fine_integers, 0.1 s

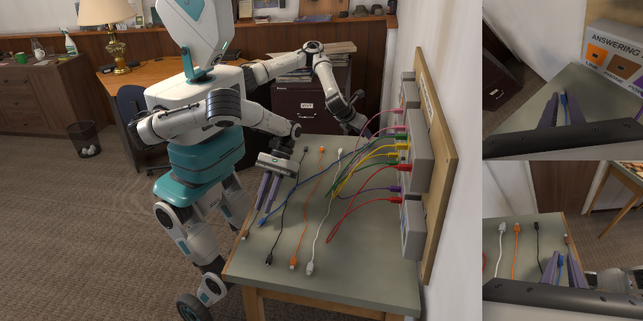R 367 -112 58, 1 -67 -75, -100 -1 0, 22. L 460 476 57, 22 63 -74, 94 -33 0, 22. Base. Camera 921 -790 769, -58 63 -52, 78 62 -11
36702,-11237,5799,18063,-17876,6887,2179,45954,47635,5711,-21244,-15010,-8127,2181,0,0,0

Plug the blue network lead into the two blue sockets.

36701,-11239,5099,18079,-17873,6884,2179,45953,47636,5011,-21255,-15016,-8129,2181,1,0,0
